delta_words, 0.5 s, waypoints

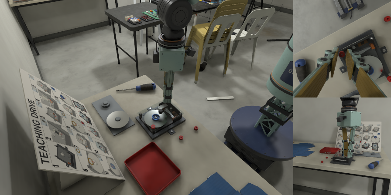R 76 506 555, 0 100 0, -5 0 -100, 23. Base. Camera 1360, -2 68 73, 100 3 0

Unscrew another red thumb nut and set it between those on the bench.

R right 0 cw 47 B500500500
